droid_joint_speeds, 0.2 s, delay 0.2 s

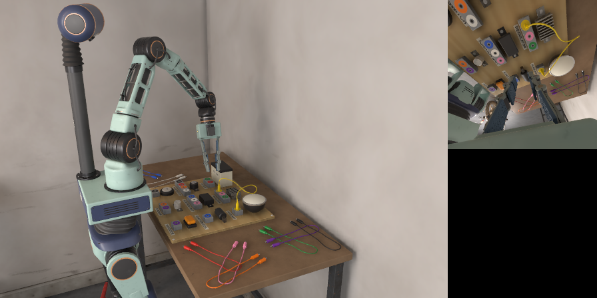R joints -37 26 -14 112 -14 55 -46, 415 98 189, -6 -35 -94, 98 -18 0, 30. Torso joints 450. Base. Camera -218 -1410 873, 39 85 -35, 91 -42 -1

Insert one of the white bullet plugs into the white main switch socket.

[-0.36, 0.11, 0.17, -0.11, -0.33, 0.07, 0.01, 0.78, -0.001, 0.000, 0.000, 0.00]
